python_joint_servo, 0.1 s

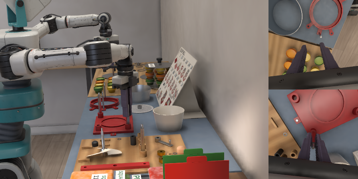R joints 97 31 -101 96 -85 82 -68, 468 -121 80, 0 0 -100, 74 68 0, 13. L joints 116 61 -111 84 -78 93 -56, 490 409 179, 0 0 -100, -98 -21 0, 40. Torso joints 375. Base. Camera 150 -1562 571, 23 94 -26, 97 -25 -4
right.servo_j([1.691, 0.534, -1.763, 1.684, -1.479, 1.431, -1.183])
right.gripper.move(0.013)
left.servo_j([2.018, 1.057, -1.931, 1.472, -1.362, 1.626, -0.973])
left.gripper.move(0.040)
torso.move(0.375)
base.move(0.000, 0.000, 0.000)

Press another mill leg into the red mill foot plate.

right.servo_j([1.666, 0.529, -1.776, 1.673, -1.498, 1.410, -1.186])
right.gripper.move(0.000)
left.servo_j([2.014, 1.050, -1.931, 1.461, -1.360, 1.624, -0.977])
